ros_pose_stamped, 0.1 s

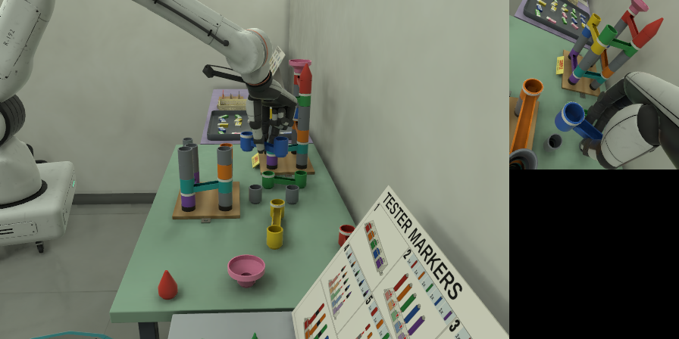R 684 42 184, 1 0 -100, 66 75 1, 17, tips 21 47 176, 34 85 178, 9 85 178, -14 61 79, -31 59 72. Base. Camera 359 -988 556, 26 89 -38, 96 -28 0
pose: {position: {x: 0.6839, y: 0.0419, z: 0.1838}, orientation: {x: 0.353, y: 0.936, z: 0.001, w: 0.004}}
gripper: {position: 0.0170}
thumb: {thumb_x: 0.0213, thumb_y: 0.0467, thumb_z: 0.1763}
index: {index_x: 0.0335, index_y: 0.0853, index_z: 0.1778}
middle: {middle_x: 0.0086, middle_y: 0.0847, middle_z: 0.1779}
ring: {ring_x: -0.0140, ring_y: 0.0614, ring_z: 0.0794}
little: {little_x: -0.0309, little_y: 0.0591, little_z: 0.0723}
base: {forward: 0.0000, left: 0.0000, turn_left: 0.000}

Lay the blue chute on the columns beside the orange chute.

pose: {position: {x: 0.6561, y: 0.0834, z: 0.1956}, orientation: {x: 0.283, y: 0.959, z: 0.004, w: -0.003}}
gripper: {position: 0.0023}
thumb: {thumb_x: 0.0225, thumb_y: 0.0602, thumb_z: 0.1726}
index: {index_x: 0.0325, index_y: 0.0793, index_z: 0.1759}
middle: {middle_x: 0.0082, middle_y: 0.0770, middle_z: 0.1749}
ring: {ring_x: -0.0143, ring_y: 0.0611, ring_z: 0.0794}
little: {little_x: -0.0303, little_y: 0.0591, little_z: 0.0724}
base: {forward: -0.0001, left: 0.0003, turn_left: 0.000}
